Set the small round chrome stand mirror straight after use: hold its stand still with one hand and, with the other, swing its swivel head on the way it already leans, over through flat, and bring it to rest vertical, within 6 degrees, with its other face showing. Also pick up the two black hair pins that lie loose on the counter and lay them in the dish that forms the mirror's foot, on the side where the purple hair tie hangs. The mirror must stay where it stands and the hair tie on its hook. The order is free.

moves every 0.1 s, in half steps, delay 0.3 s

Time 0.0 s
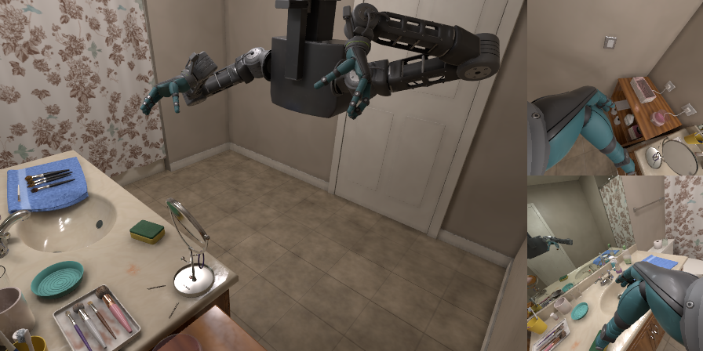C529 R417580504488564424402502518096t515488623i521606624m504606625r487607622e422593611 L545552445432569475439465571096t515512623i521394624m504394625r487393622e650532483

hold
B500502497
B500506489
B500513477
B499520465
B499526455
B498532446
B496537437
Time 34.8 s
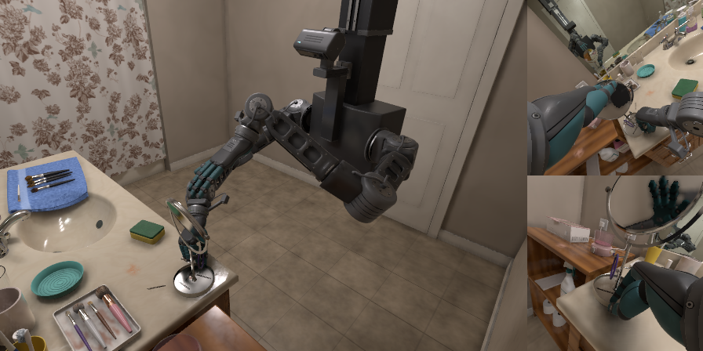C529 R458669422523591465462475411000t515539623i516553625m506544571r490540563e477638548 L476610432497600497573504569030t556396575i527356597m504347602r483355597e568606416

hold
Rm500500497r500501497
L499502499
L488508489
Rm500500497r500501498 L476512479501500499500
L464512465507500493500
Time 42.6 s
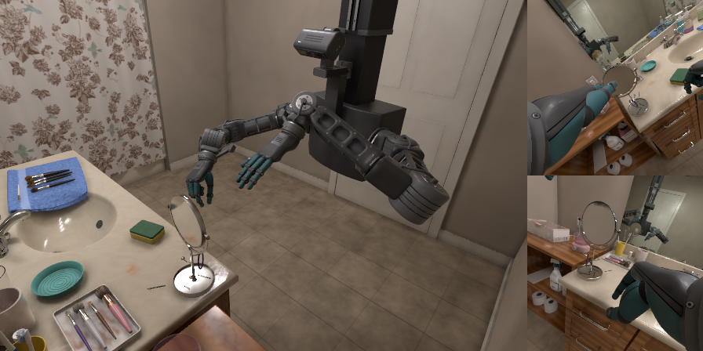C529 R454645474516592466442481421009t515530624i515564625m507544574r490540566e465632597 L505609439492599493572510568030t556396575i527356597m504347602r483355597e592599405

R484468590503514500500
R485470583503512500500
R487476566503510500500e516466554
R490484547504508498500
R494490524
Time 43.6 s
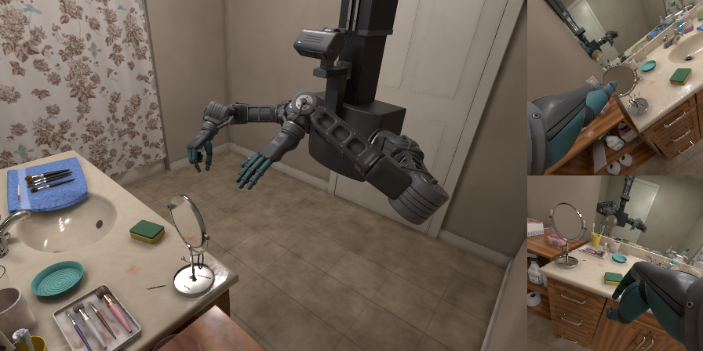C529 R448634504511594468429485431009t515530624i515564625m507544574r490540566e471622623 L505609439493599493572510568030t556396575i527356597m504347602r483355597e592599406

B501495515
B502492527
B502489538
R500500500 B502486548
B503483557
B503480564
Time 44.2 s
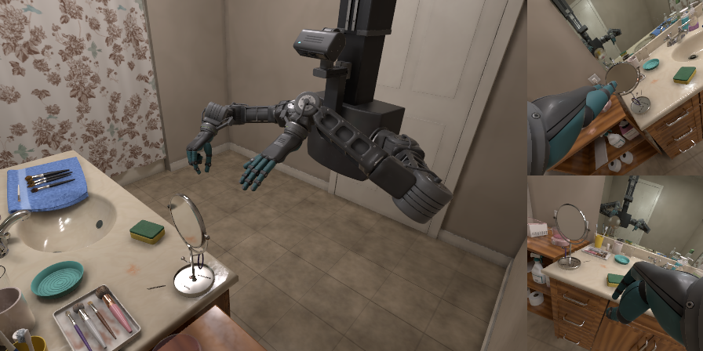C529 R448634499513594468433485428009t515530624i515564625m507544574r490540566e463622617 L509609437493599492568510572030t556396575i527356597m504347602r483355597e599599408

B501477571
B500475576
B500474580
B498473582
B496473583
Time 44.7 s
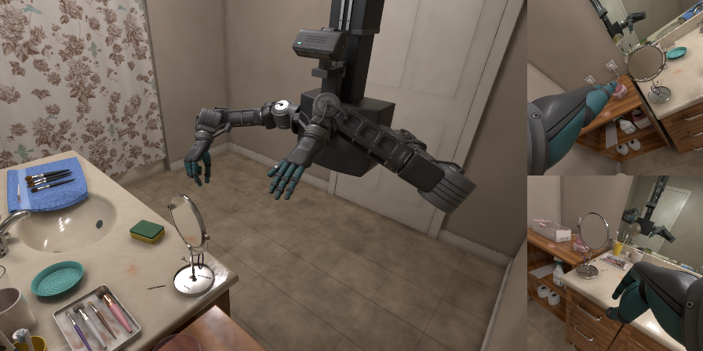C529 R454634476520594472451485414009t515530624i515564625m507544574r490540566e441622593 L527609429495599491550510586030t556396575i527356597m504347602r483355597e623599423

B494474582
B493476579
B492477574
B492480568
B492483561
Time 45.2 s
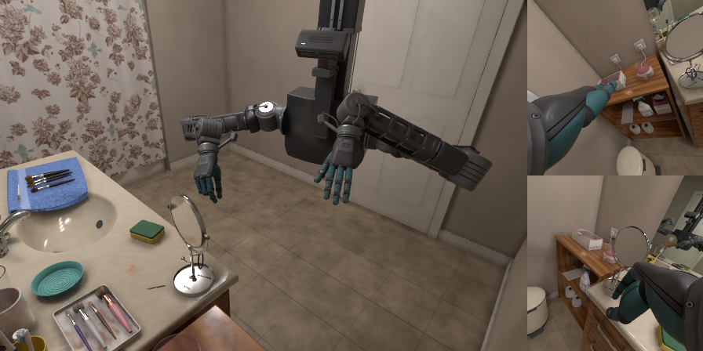C529 R470634453527594479478485404009t515530624i515564625m507544574r490540566e424622561 L554609430497599490523510597030t556396575i527356597m504347602r483355597e648599452

B493486553
B493488544
B494491533
B496494522
B498498511
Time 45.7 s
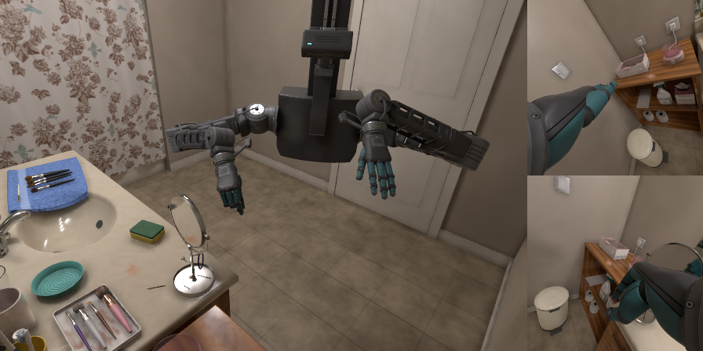C529 R489634441531594486500485401009t515530624i515564625m507544574r490540566e419622538 L576609437500599490501510599030t556396575i527356597m504347602r483355597e661599479

hold
hold
hold
hold
hold
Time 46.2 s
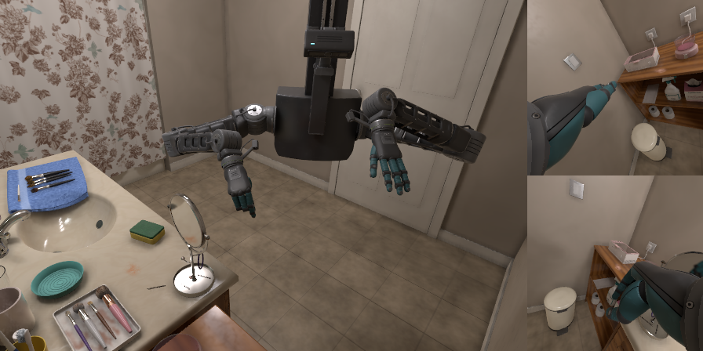C529 R495634439532594487506485401009t515530624i515564625m507544574r490540566e420622533 L581609440501599490495510599030t556396575i527356597m504347602r483355597e664599484

hold
Rt500497501i500503501
Rt500487502i499515502
Rt500472501i499530501
Rt500466499i499534498
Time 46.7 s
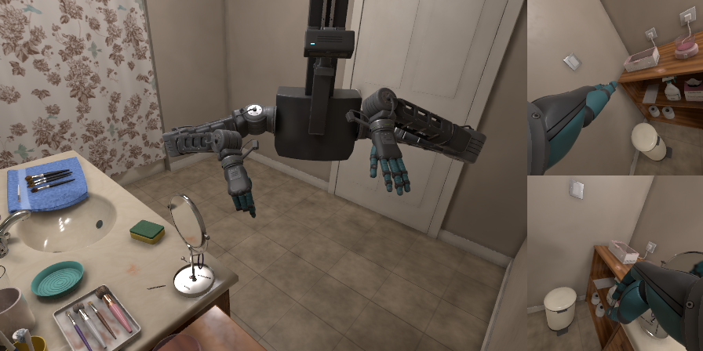C529 R494634439532594487506485401009t515530624i515564625m507544574r490540566e419622534 L581609440501599490495510599030t556396575i527356597m504347602r483355597e663599484

Rt500470497i501526497
Rt500482497i501514497
hold
Rt500497499
Rt500502501i500498501
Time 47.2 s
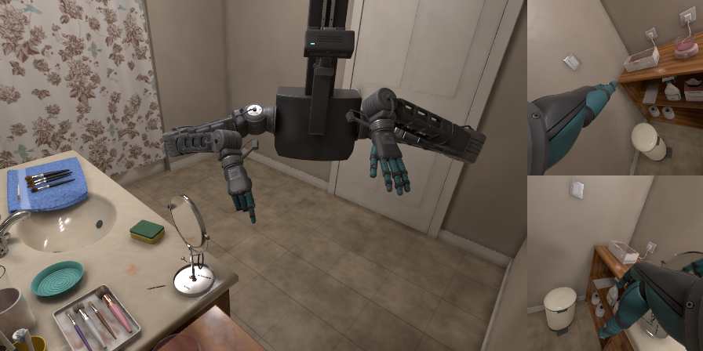C529 R494634439532594487506485401065t515493624i514602625m507544575r490540566e419622534 L581609440501599490495510599030t556396575i527356597m504347602r483355597e663599484

R492504501t500511501i500489501
R480508498t500515501i500489502
R464514498503500500500i500487498
R454520497i500488490
R442526497503500500500i500488487
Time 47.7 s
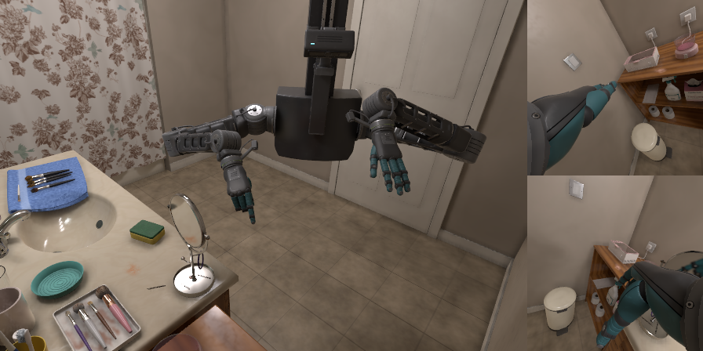C529 R493635439532594487506485401059t515496624i515596625m507544575r490540566e419622535 L581609440501599490495510599030t556396575i527356597m504347602r483355597e663599484

R432530496503500500500i501489485
R427530495504500498500t501504494i502490491
R426532493t501510486i502490495
R427534492503500500500t501511483i501491499
R429536493504500501500t500510487
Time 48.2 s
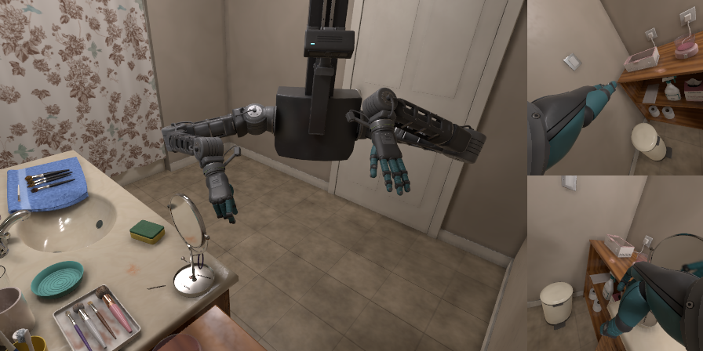C529 R477642438532594490506488401040t515505624i516576609m507544575r490540566e416619544 L581609440500599490495510599030t556396575i527356597m504347602r483355597e663599484

R429536493506500500500t500509494i500495500
R430536492t501510498i501495500
R429538490503500500500t501511499
R430540489504500501500
R434534479t500498499i500497499m500500499
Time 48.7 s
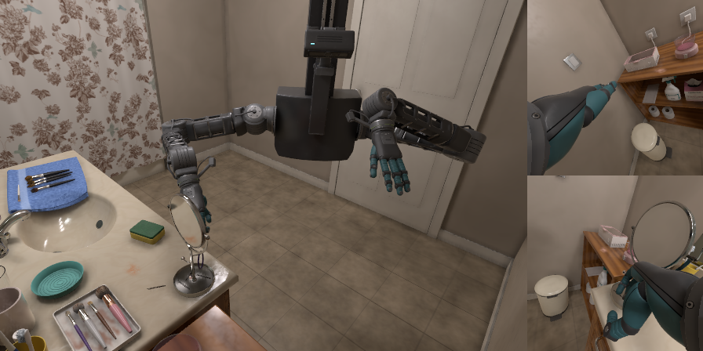C529 R458651436533594494506491401018t516522607i517566608m507544575r490540566e414618549 L581609440500599490495510599030t556396575i527356597m504347602r483355597e663599484

R436528467503500500500t500495500i499500500m499500500
R439522454504500498500t501501500
R444518445506500500500t501503500i500501500e519520442
R447514442t500504500e523518435
R448514441503500500500t499500499i500499499
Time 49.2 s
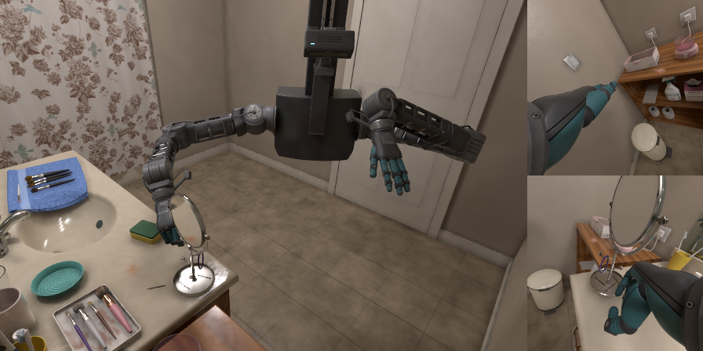C529 R441659430534594497506494400014t517525606i518563608m506544574r490540566e416623544 L581609440501599490495510599030t556396575i527356597m504347602r483355597e663599484

R448518441504500501500t500503499i501496499m500500498r500500498
R450518442504500501500t501500500i500499500m501500500r500499500
R454516446t500503499i500498499m500500499r500500499
R459516453503502500500t500501501i499502501m500500501r500500501
R467514462
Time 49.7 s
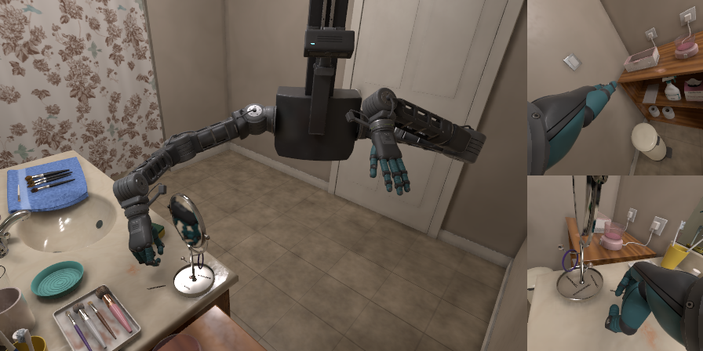C529 R427663415534594501507498400008t518530606i518561607m506544573r490540565e425627525 L581609440501599490495510599030t556396575i527356597m504347602r483355597e663599484

R476510470501500501500
R485506481i500501500
hold
hold
hold
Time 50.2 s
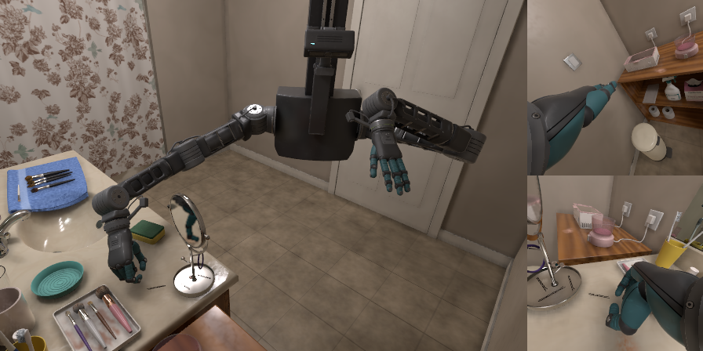C529 R419666406535594502507500400008t517531607i518563608m506544574r490540566e435624510 L581609440501599490495510599030t556396575i527356597m504347602r483355597e663599484

R517506496
R535514491
R545524489501500501500 L501500501
R542528489
R529526491
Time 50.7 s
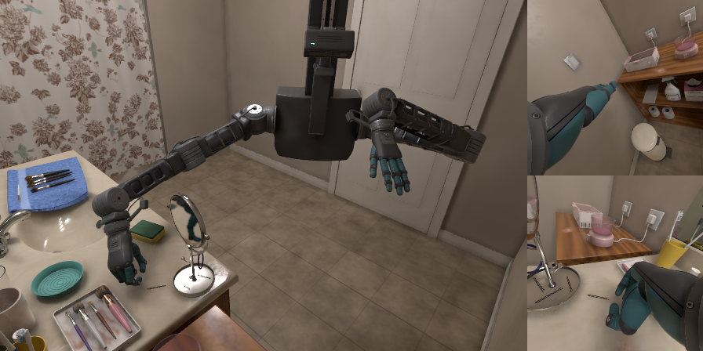C529 R422667405534594502507500400008t517531607i518564608m506544574r490540566e435625510 L581609440501599490495510599030t556396575i527356597m504347602r483355597e663599484

R515520495
R506510500
hold
hold
R499500499
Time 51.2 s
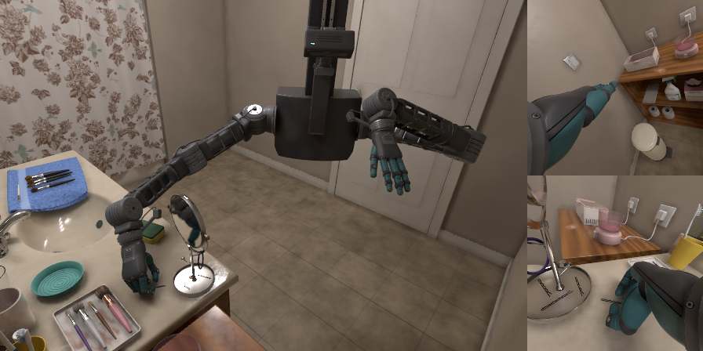C529 R429673403534594503507500400008t517531607i518564608m506544574r490540566e436629510 L581609440501599490495510599030t556396575i527356597m504347602r483355597e664599484

hold
R501500499
hold
R501504499
R501510496
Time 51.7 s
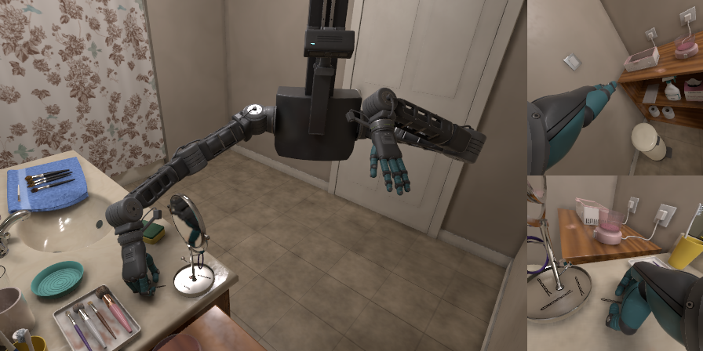C529 R429673403534594503507500400008t517531607i518564608m506544574r490540566e436629510 L581609440501599490495510599030t556396575i527356597m504347602r483355597e664599484

R502512494499500499500
R502510494
R500500503500500500500
hold
Rt499499500 L501500501
hold
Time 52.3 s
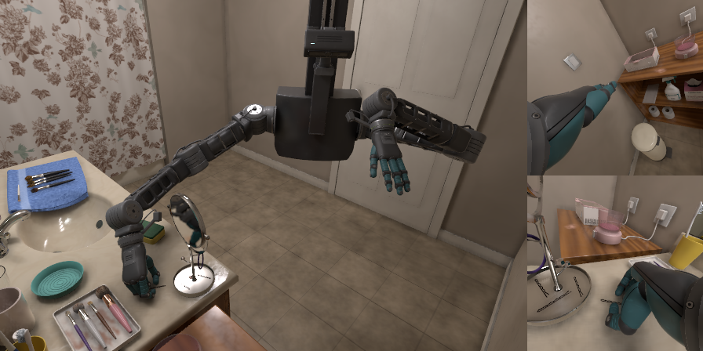C529 R429674401534594502507500400008t518531606i518563608m506544574r490540566e437629509 L581609440500599490495510599030t556396575i527356597m504347602r483355597e664599484

hold
hold
R499502501t500505500i500495500
R500504500
R500504500
Ri501495500
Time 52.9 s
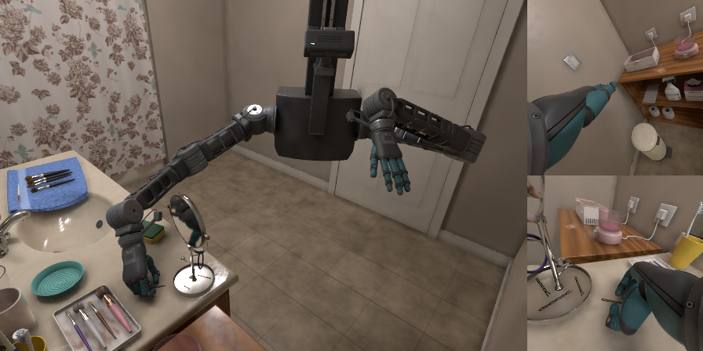C529 R429674402534594502507500400008t517531606i518563608m506544574r490540566e436629510 L581609440501599490495510599030t556396575i527356597m504347602r483355597e664599484

Ri501495500
Rt500498500i501495500
Rt500496501i500495500
Rt500499501i500499500
Rt500503500i500498499m500500499r500500499
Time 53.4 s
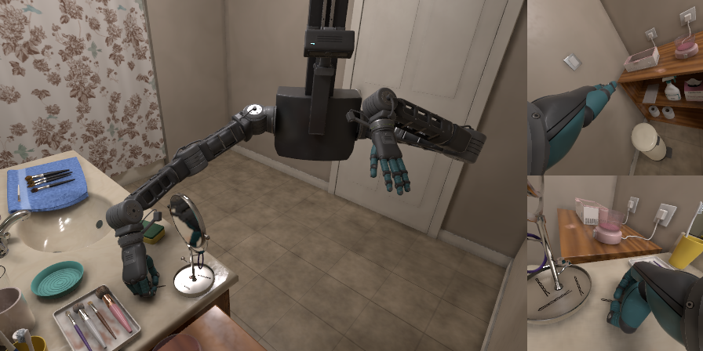C529 R429674402534594502507500400000t518535606i519555608m506544574r490540566e436629510 L581609440501599490495510599030t556396575i527356597m504347602r483355597e664599484

Rt500505499i500498498m500500497r500500497
Ri500497498
Rt500503499m500500497r500500497
Rm500500497r500500497
R500494500m500500497
R501484501m500500497r500500497
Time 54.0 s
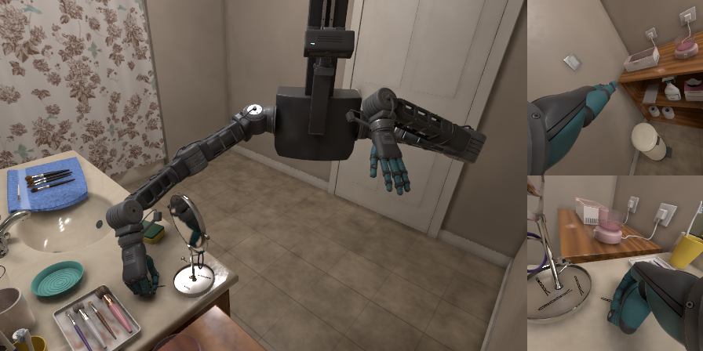C529 R429674402534594502507500400000t518537605i519552607m506544571r490540563e436629510 L581609440501599490495510599030t556396575i527356597m504347602r483355597e664599484

R500468503500502500500m500500497
R498462509500508500500t500501499i500499500r500501498
R499470526500518500500m500500499r500501500
R503484542500528500500m500500501
R507492549501534501500t500502500r500500501
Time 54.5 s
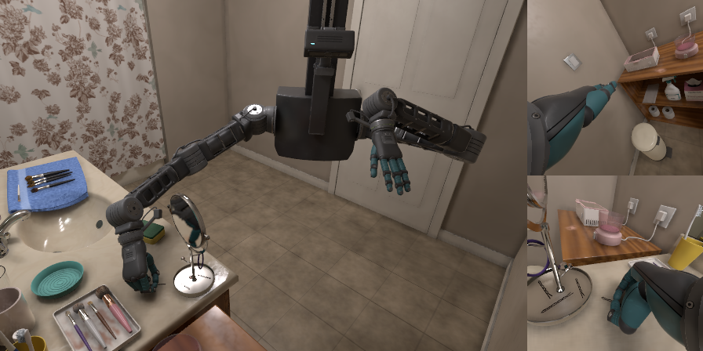C529 R429670403534594502506500400000t518537606i519552607m506544567r490540559e434628512 L581609440501599490495510599030t556396575i527356597m504347602r483355597e664599484

R515492543503538500500r500500501
R521492534501538499500i500498499
R524492530501538499500t500503499i501497499
R527494529501538499500t500503498m500500499r500501499
R527496529503538500500t500504498i501497499
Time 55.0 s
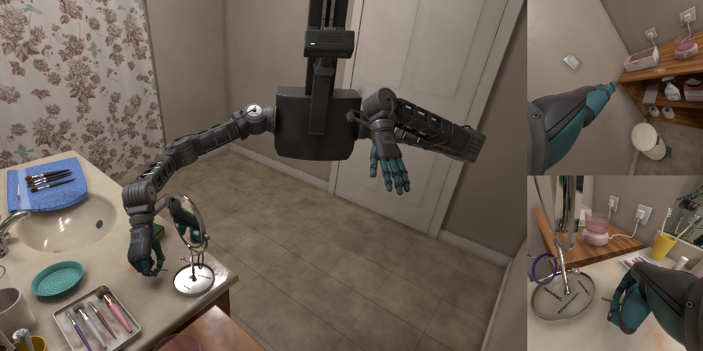C529 R431666412532594494478501403000t518537606i519552607m506544567r490541560e422628530 L581609440500599490495510599030t556396575i527356597m504347602r483355597e664599484

R527496529503538500500i500496499m500501498r500501498
R526494528501538499500i500496498e491488516
R527496529501538499500m500501498
R529498528503538500500r500500499
R533498526503538500500
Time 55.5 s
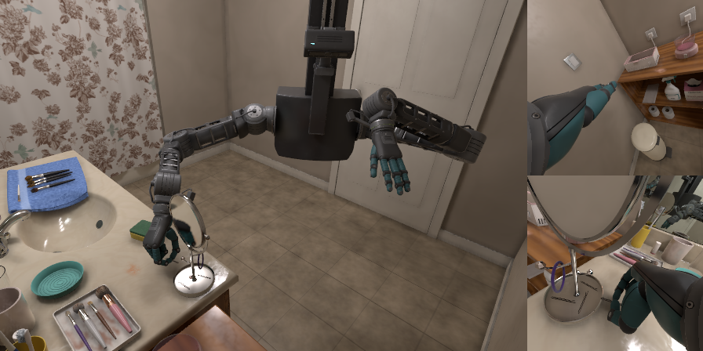C529 R438665420528595484446502416000t518537606i519552608m506544566r490542558e419625538 L581609440500599490495510599030t556396575i527356597m504347602r483355597e664599484

R534498525504538498500
R534500522503538497500
R535500518501538499500
R541500515503538500500
R542500510503538500500
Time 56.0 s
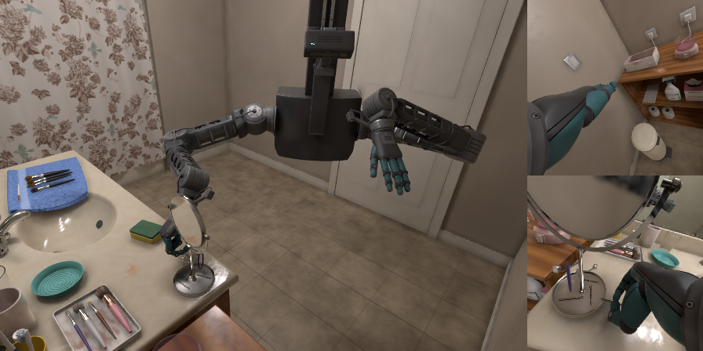C529 R445664427522595477420503439000t518537606i519552608m506545564r490542557e419626536 L581609440501599490495510599030t556396575i527356597m504347602r483355597e664599484

R541500505503538500500
R541502499503536500500
R541502493503536500500i501497498
R538502488501534499500i501496498e542512444
R529502485501528499500t501503498i501497498m500499501r500500501
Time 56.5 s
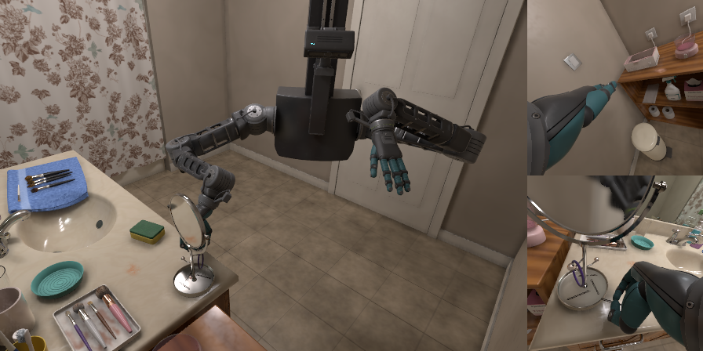C529 R455664429513595471405504470000t518537606i519552608m506545564r490542557e426632525 L581609440501599490495510599030t556396575i527356597m504347602r483355597e664599484

R519502487503520500500i500498499m500499502
R510502495501510501500m500499503r500499502
Rt500503499r500499502
R500500500500500500500
hold
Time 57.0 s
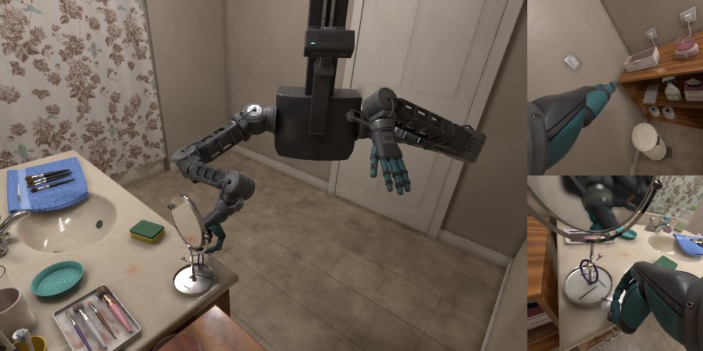C529 R463665426507595470400505494000t518537606i519552608m506544566r490542558e434634515 L581609440501599490495510599030t556396575i527356597m504347602r483355597e664599484

R500500497
R495504488499504499500
R491508474497506500500
R488512460497508500500
R484516454497508500500
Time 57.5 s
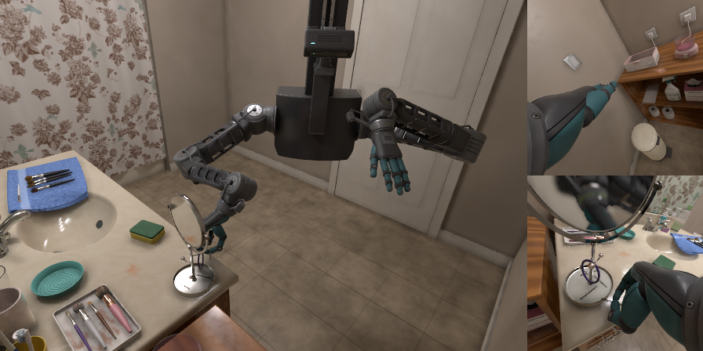C529 R463665426506595470400505495000t518537607i519552608m506544567r490541560e435634514 L581609440501599490495510599030t556396575i527356597m504347602r483355597e664599484

R486518461496508499500
R490520472
R493520483
R497516492
R500508497
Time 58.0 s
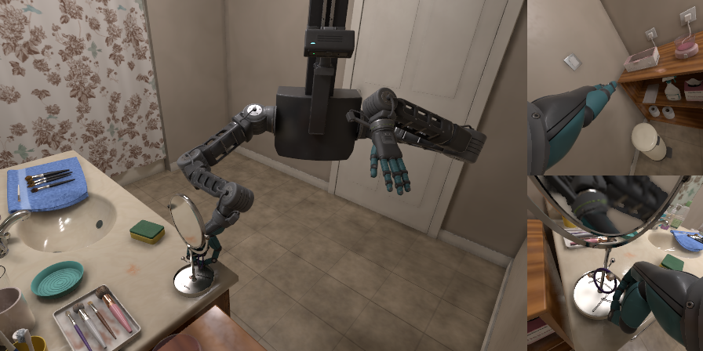C529 R459668416505594467400506502000t518537607i519552608m506544567r490541560e440636510 L581609440501599490495510599030t556396575i527356597m504347602r483355597e664599484

hold
hold
hold
Rt500501499i500499499
Rt500501500i500499500
Rt500498500i500502500
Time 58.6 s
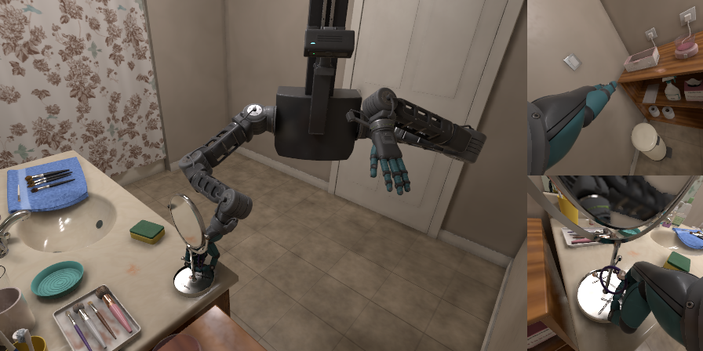C529 R459671414505594467400506502000t518537607i519552608m506544567r490541560e440636510 L581609440501599490495510599030t556396575i527356597m504347602r483355597e664599484

Rt500495501i499505500
Rt500490501i499512500m500500502r500500502
Rt500494501m500499503r500499504
Rt500498499i499507500m500500505r500499505
Rt500501499m500500505
Rr500500502
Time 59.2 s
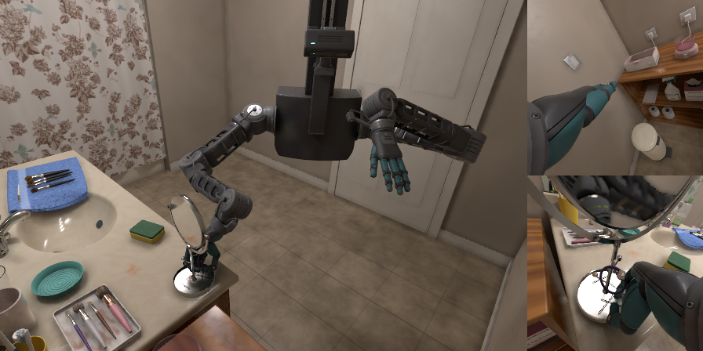C529 R459671414505594467400506502008t517529607i518562608m506543569r490541562e440636510 L581609440501599490495510599030t556396575i527356597m504347602r483355597e664599484

Rr500500501
R502494504r500500501
R505480515
R514470536
R525468559e477492520
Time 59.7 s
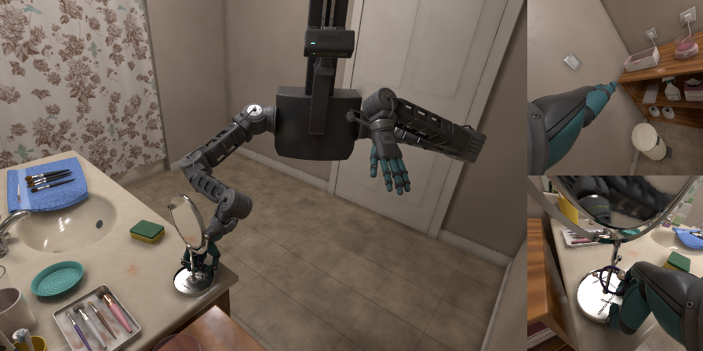C529 R459671415505594467400506502008t517530606i518564608m507543574r490540566e440636510 L581609440501599490495510599030t556396575i527356597m504347602r483355597e664599484

R523466574501492501500e465490533
R509456575501480501500e452480548
R496450571500470500500
R490448566500464500500
R490452563501464501500
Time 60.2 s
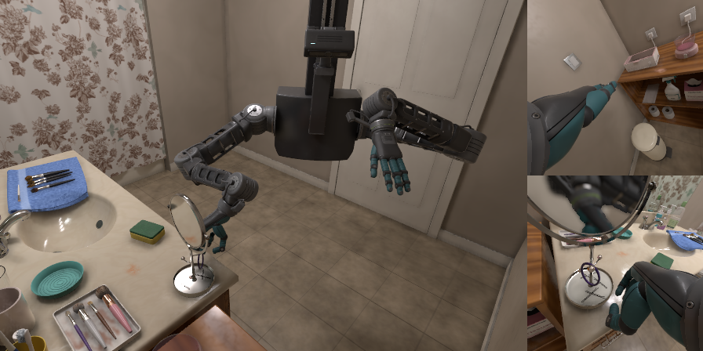C529 R463662429506594467400505495008t517530606i518564608m507543574r490540566e432634517 L581609440501599490495510599030t556396575i527356597m504347602r483355597e664599484

R491454561500466500500
R492458552501470499500
R494468540501478499500
R497480524500486500500
hold
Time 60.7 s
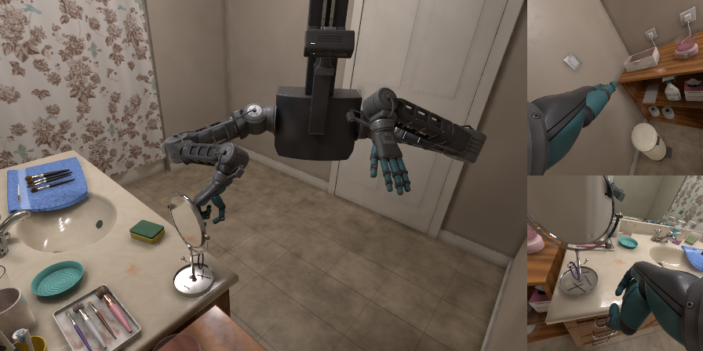C529 R461649446515594470406505466008t518530606i518564608m507543574r490540566e420625535 L581609440500599490495510599030t556396575i527356597m504347602r483355597e664599484

hold
hold
hold
hold
hold
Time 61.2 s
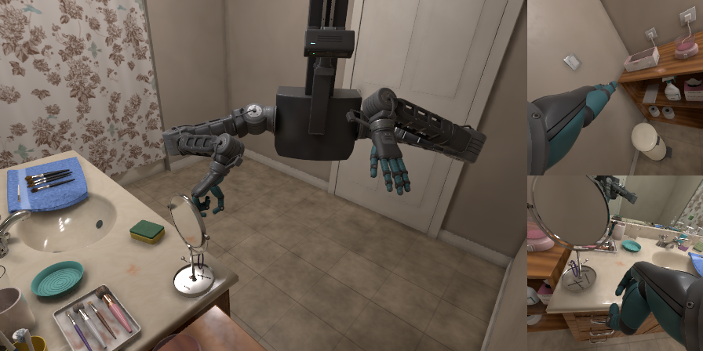C529 R461647449517594471408505460008t518530606i518564608m507543574r490540566e418623539 L581609440501599490495510599030t556396575i527356597m504347602r483355597e664599484

hold
hold
hold
hold
hold
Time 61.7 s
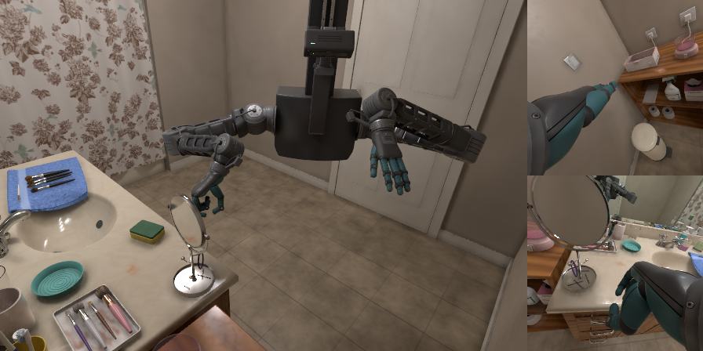C529 R461647449517594471408505460008t518530606i518564608m507543574r490540566e418623539 L581609440501599490495510599030t556396575i527356597m504347602r483355597e664599484

done
